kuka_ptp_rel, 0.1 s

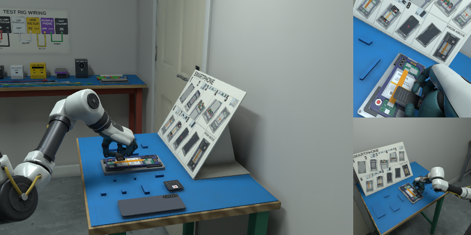R joints 3 23 122 -1 -91 60, 437 -362 45, 16 13 -98, 64 -77 0, 12, tips 17 27 107, 18 63 108, 6 44 65, -10 42 58, -22 41 53. Torso joints 321. Base. Camera -438 -890 480, 89 35 -28, 38 -92 4

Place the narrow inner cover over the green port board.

PTP_REL {A1 0.44, A2 -2.63, A3 -0.62, A4 -2.09, A5 0.45, A6 -1.37}
GRIP(9.1)
SET_middle({middle_x 0.0, middle_y 0.1, middle_z 1.0})
SET_little({little_x 0.3, little_y 0.1, little_z 1.1})
